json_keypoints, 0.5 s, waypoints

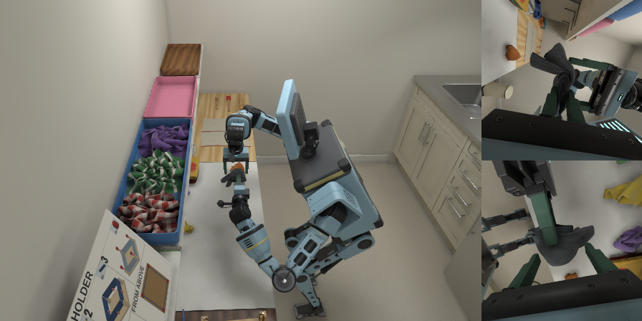R 463 -10 296, -2 1 -100, 100 -1 -2, 86. L 453 26 280, -1 -100 7, 1 7 100, 18. Base. Camera 518 1239 1348, -5 -78 -62, -100 5 2
{"right": {"points": [464.9, -11.2, 415.6, 409.9, -9.7, 296.5, 515.7, -10.5, 294.7]}, "left": {"points": [454.1, 145.5, 271.5, 453.2, 27.1, 298.6, 452.9, 24.5, 261.1]}, "base": [0.0, 0.0, 0.000]}

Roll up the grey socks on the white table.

{"right": {"points": [463.7, -10.4, 390.3, 410.7, -8.3, 271.2, 512.5, -10.0, 269.4]}, "left": {"points": [454.1, 145.5, 271.4, 453.2, 27.1, 298.0, 452.9, 24.5, 261.7]}, "base": [-0.1, 0.1, 0.000]}
